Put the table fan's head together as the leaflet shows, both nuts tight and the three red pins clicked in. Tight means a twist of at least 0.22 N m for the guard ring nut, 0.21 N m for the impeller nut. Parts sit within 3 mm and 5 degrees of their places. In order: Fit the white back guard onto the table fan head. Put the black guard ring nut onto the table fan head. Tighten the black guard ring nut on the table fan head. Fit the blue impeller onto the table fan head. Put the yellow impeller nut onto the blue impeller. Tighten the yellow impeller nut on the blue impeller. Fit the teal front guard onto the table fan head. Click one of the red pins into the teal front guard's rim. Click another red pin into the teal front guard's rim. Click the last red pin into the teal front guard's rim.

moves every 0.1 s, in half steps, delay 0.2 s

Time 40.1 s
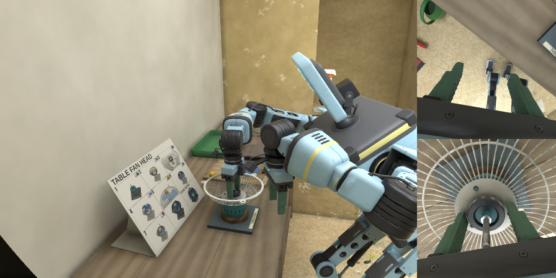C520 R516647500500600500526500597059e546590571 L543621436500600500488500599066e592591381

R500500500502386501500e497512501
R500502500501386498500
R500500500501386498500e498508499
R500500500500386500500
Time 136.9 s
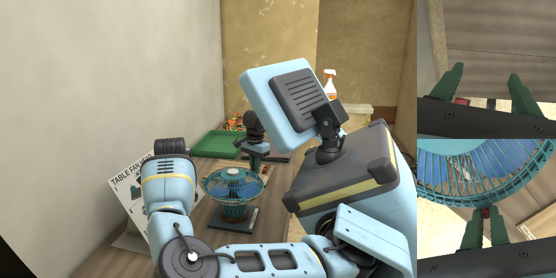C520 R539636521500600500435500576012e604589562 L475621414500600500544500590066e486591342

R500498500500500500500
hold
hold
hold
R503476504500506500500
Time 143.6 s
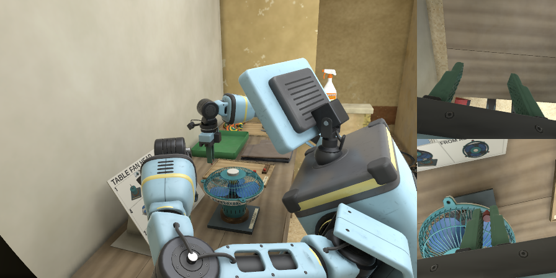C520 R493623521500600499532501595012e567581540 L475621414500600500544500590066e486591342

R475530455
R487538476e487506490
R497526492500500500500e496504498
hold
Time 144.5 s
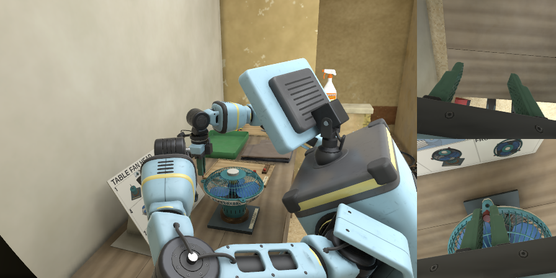C520 R487630510500600500532500595012e560583534 L475621414500600500544500590066e486591342

R499510502
R499512502
R500510500
R500510500
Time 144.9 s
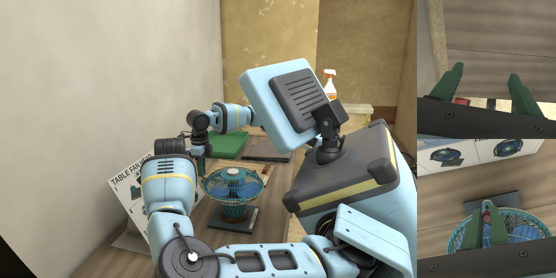C520 R486631510500600500532500595012e559584535 L475621414500600500544500590066e486591342

R500510500
R500510500
R500510500
R500510500
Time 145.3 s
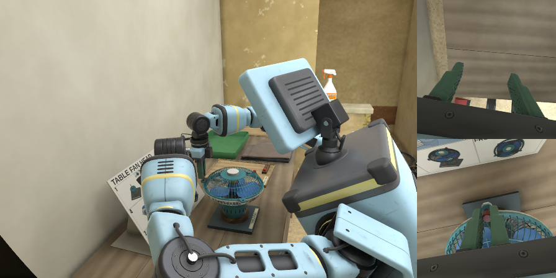C520 R486634510500600500532500595012e559585535 L475621414500600500544500590066e486591342

hold
hold
hold
hold
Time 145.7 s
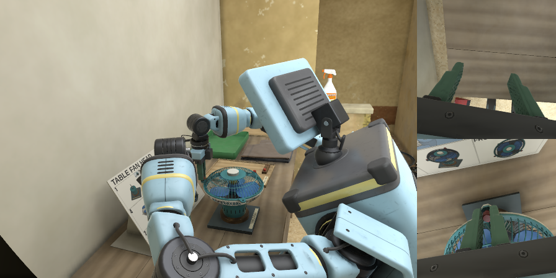C520 R486635510500600500532500595012e559585535 L475621414500600500544500590066e486591342

R500506500
R500510500
R500512500
R500514500
R500514500
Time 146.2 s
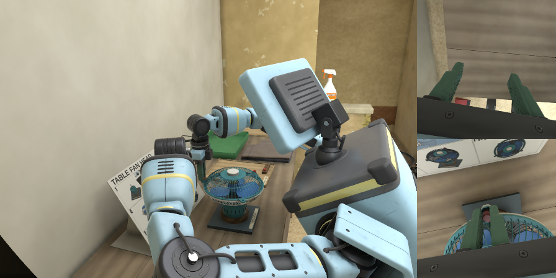C520 R486635510500600500532500595012e559586535 L475621414500600500544500590066e486591342

R500514500
R500514500
R500514500
hold
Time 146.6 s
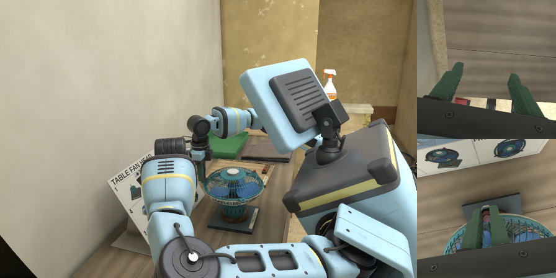C520 R486636510500600500532500595012e559586536 L475621414500600500544500590066e486591342

R500512500
R500512500
hold
hold
R500500500
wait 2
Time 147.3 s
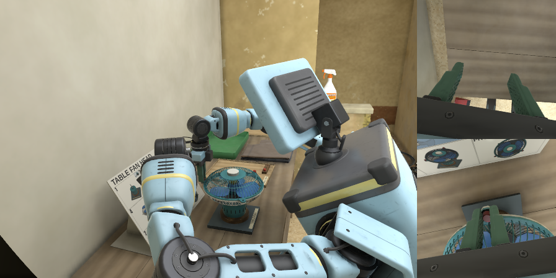C520 R486637510500600500532500595012e559586536 L475621414500600500544500590066e486591342

hold
R500500500500500500514
hold
hold
hold
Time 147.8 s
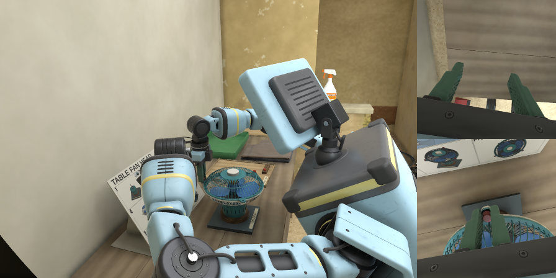C520 R486637510500600499532500595026e559586536 L475621414500600500544500590066e486591342

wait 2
R501472503
R504448511500502500500
R510450531
R517470554500504500500
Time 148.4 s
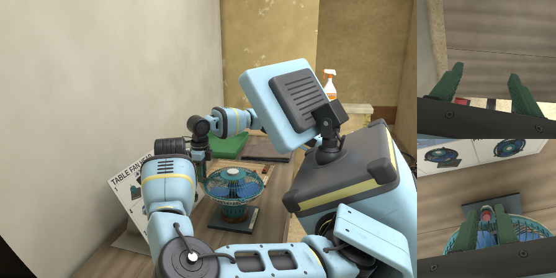C520 R487632511500600499532501595026e560584535 L475621414500600500544500590066e486591342

R524494577e534500536
R531514594500504500500e543504544
R539526597
R545530594501504498500
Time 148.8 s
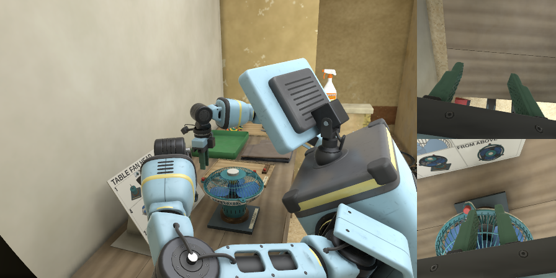C520 R491628524500600499535501594026e567584542 L475621414500600500544500590066e486591342

R547532593
R551532590500504500500
R555532585e560518541
R561532583500504500500e565514537
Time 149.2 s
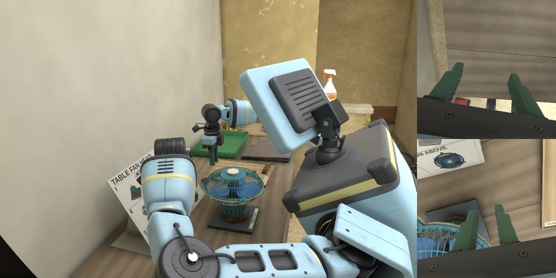C520 R501634545500600500537500593026e579589553 L475621414500600500544500590066e486591342

R565532579e570518535
R568532576500504500500e569522532
R573532571e571524528
R577532567501504498500e575522524
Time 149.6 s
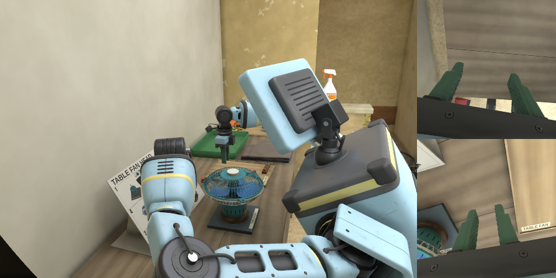C520 R516642563500600499540501592026e594593560 L475621414500600500544500590066e486591342

R581532562
R583532559500504500500
R587532556500504500500
R589530550500504500500
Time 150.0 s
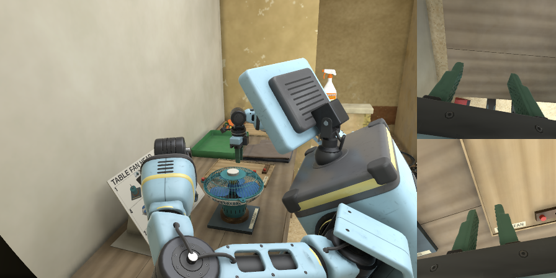C520 R533649577500600500542500591026e611599565 L475621414500600500544500590066e486591342

R587528545
R583528539501502498500
R570522530501504498500
R551516519
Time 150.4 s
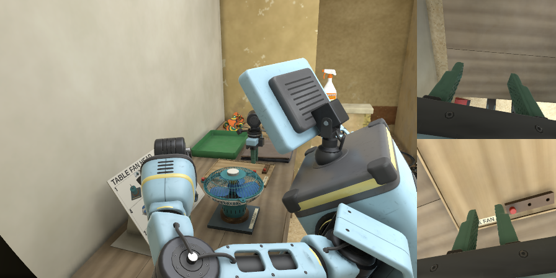C520 R553655588500600500544500590026e628605565 L475621414500600500544500590066e486591342

R526508510
R507502503500500500500
R500500500
hold
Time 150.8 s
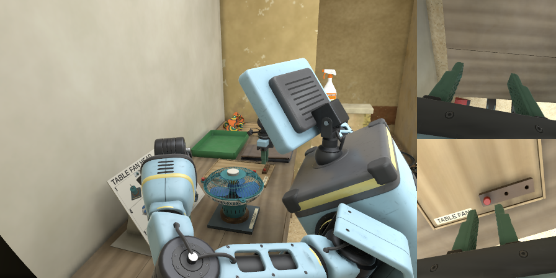C520 R562658591500600500546500589026e634607565 L475621414500600500544500590066e486591342

R500504500
R500526500
R500546500
R500550500
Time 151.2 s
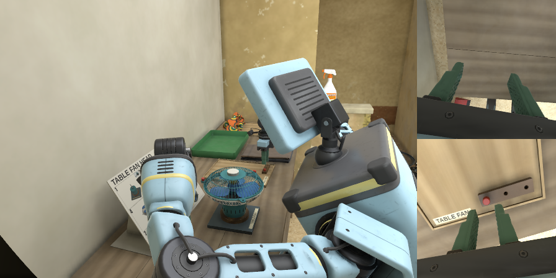C520 R562661591500600500546500589026e634607565 L475621414500600500544500590066e486591342

R500544500
R500526500
hold
hold
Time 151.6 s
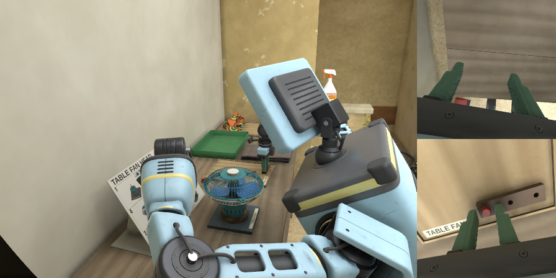C520 R563669591501600500546500589026e634609565 L475621414500600500544500590066e486591342

R500500500500500500474
hold
hold
hold
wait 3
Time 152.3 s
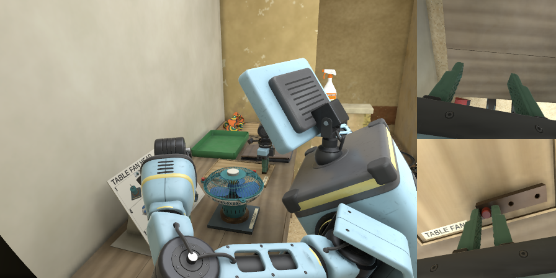C520 R562670591500600500546500589012e634609565 L475621414500600500544500590066e486591342

hold
R501470498e503488499 Le501500498
R499440493e504482497
R497428472500506500500
R498432448500510500500
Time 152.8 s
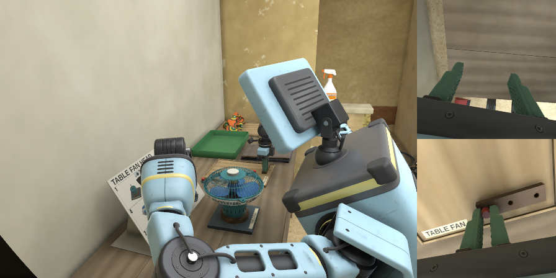C520 R562665591500600500546500589012e635607564 L475621414500600500544500590066e486591342

R494442427500514500500
R491452410498518499500
R486456401498520499500
R485456400500520500500
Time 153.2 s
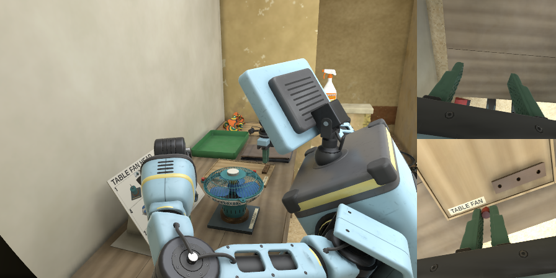C520 R561651578500600501553500585012e636605564 L475621414500600500544500590066e487591342

R483456399500520500500e473472501
R482456401498520499500e469466501
R479456402498520499500
R478458401498520499500
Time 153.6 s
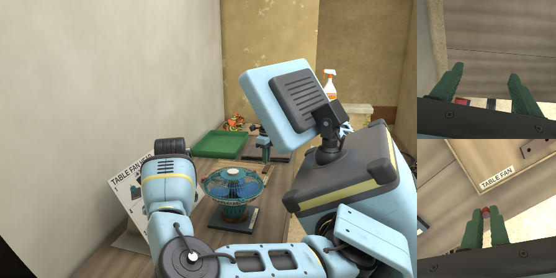C520 R557641556500600501565499576012e631600564 L475621414500600500544500590066e487590342

R473458401498520499500
R472456403498520499500e441448490
R470456404500520500500
R470456404499520502500e428452480
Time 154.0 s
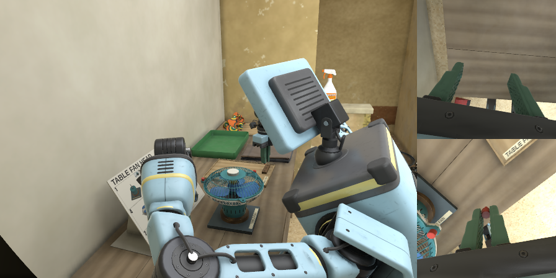C520 R551632535500600501576499565012e619591563 L475621414500600500544500590066e487591342

R467458405499520502500e422462477
R466460407498520499500
R462464405498520499500
R459470404499520502500
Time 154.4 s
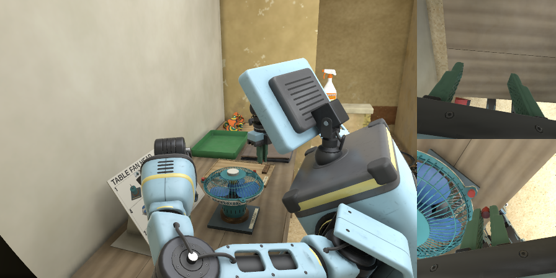C520 R544622514500600501585499552012e602581558 L475621414500600500544500590066e486591342

R457480403499520502500
R455492402499520502500e414478447
R452504405500520500500
R450516408498520499500
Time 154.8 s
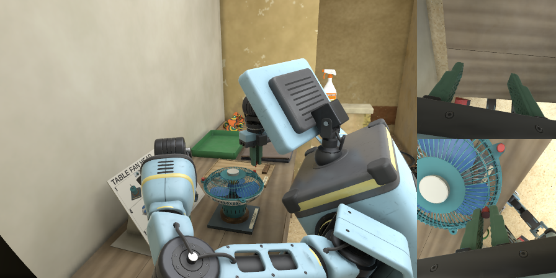C520 R534616493500600501592500538012e583572547 L475621414500600500544500590066e487590342

R455536417497518501500
R464552435499518502500
R478556461499514502500
R490550484499508502500
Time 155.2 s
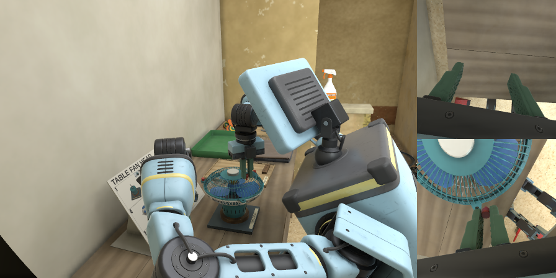C520 R524622473501600500597499525012e567571535 L475621414500600500544500590066e486590342

R495530496
hold
R500500500500500500500
hold
